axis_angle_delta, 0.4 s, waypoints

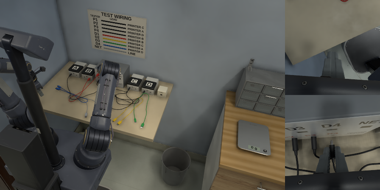R 646 -10 38, 42 0 -91, 0 -100 0, 10. L 316 308 135, 18 -10 -98, -50 -87 0, 0. Base. Camera -548 -595 1116, 72 21 -66, 31 -95 3

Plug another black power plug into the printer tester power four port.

right position: 1.3 -0.3 0.0; rotation: 0.06 1.00 -0.02 0.9; gripper: 0.0
left position: 0.0 0.0 0.0
base: 0.0 0.0 0.0
